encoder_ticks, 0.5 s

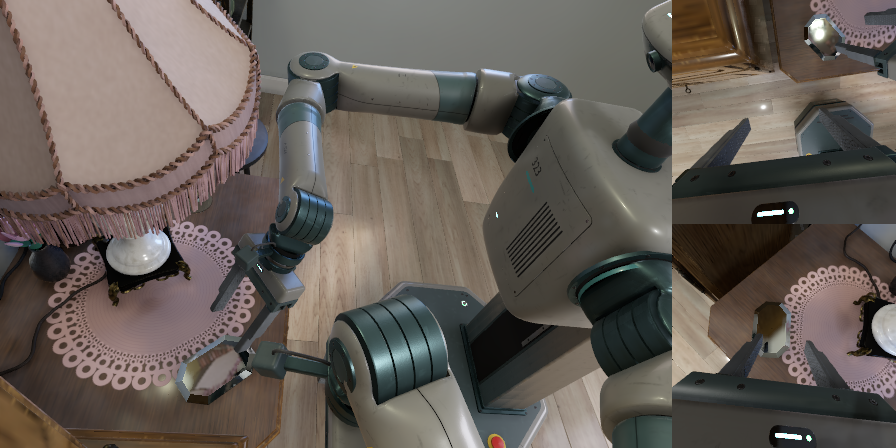R joints 82 12 -93 107 57 -74 62, 595 112 76, 38 28 -88, 60 -80 0, 78. L joints 98 63 -80 129 104 -101 68, 446 317 226, 0 0 -100, 0 -100 0, 128. Torso joints 425. Camera 540 441 766, -15 -64 -75, -98 1 19
2985,2188,995,3267,2693,1203,2756,78,3162,2769,1137,3520,3228,902,2818,128,425

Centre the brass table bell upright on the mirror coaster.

3024,2367,1029,3544,2687,1109,2892,60,3163,2769,1138,3519,3228,901,2817,128,424
